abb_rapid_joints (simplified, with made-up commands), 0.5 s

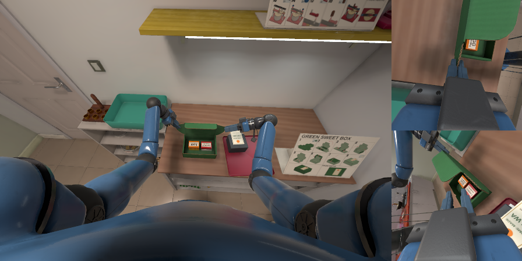R joints 17 21 82 65 -109 -44, 549 -160 1089, 4 89 -46, 74 -33 -59, 22. L joints 5 27 78 31 -106 -86, 592 147 1034, 0 -49 -87, -100 0 0, 6. Torso joints 821. Base. Camera 101 4 1735, 55 3 -83, 5 -100 0
T_ROB_R: MoveAbsJ [17.2,20.8,81.6,65.2,-108.6,-44.1], v10, fine, tool0;
T_ROB_R: g_MoveTo 21.9;
T_ROB_L: MoveAbsJ [4.6,27.1,78.4,30.6,-105.8,-86.0], v10, fine, tool0;
T_ROB_L: g_MoveTo 5.8;
Set_torso [821.4];
Set_base [0.0,0.0,0.0];

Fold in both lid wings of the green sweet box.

T_ROB_R: MoveAbsJ [14.8,24.1,84.7,54.2,-110.2,-58.1], v100, fine, tool0;
T_ROB_L: MoveAbsJ [4.6,27.1,78.6,30.6,-105.9,-86.0], v10, fine, tool0;
T_ROB_L: g_MoveTo 4.8;
Set_base [-0.1,0.0,0.0];
